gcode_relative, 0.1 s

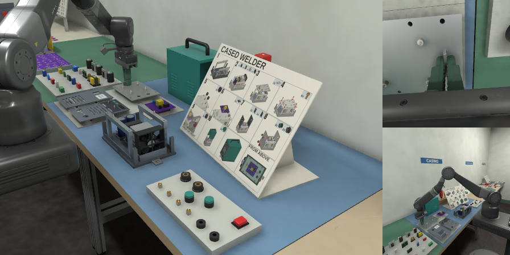R 558 406 833, 0 0 -100, 0 100 0, 3. Base. Camera -55 -946 1339, 51 74 -44, 82 -57 0

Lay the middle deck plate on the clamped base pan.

G91 G1 X0.2 Y0.1 Z3.8 A0.0 B0.0 C0.0 S0.3
